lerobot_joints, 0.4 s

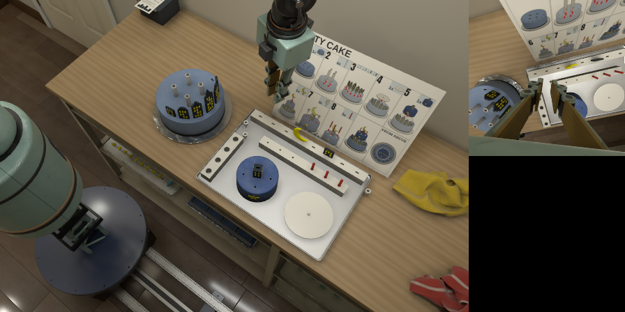R joints 43 40 102 1 39 -21, 601 -522 213, -1 2 -100, -38 -92 -2, 21. Torso joints 220. Base. Camera 18 -824 1044, 37 30 -88, 58 -81 -3
{"j1.pos": 42.8, "j2.pos": 40.4, "j3.pos": 101.6, "j4.pos": 1.2, "j5.pos": 39.3, "j6.pos": -21.2, "grip.pos": 12, "t1.pos": 219.5, "forward.pos": 0.0, "left.pos": 0.0, "turn_left.pos": 0.0}

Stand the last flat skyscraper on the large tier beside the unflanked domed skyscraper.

{"j1.pos": 46.8, "j2.pos": 46.2, "j3.pos": 93.4, "j4.pos": 0.2, "j5.pos": 40.6, "j6.pos": 5.3, "grip.pos": 12, "t1.pos": 219.5, "forward.pos": 0.1, "left.pos": 0.1, "turn_left.pos": 0.0}
